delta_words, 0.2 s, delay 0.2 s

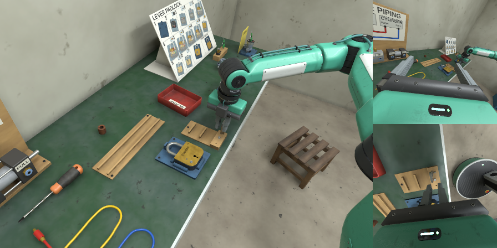R 161 596 607, 1 100 0, 86 -1 -50, 16. L -84 359 66, -22 7 97, 96 -15 23, 110. Base. Camera 675, 5 70 71, 100 -7 0

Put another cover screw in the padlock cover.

R right 1 down 27 away 1 ccw 2 L right 0 tipaway 0 B500500500
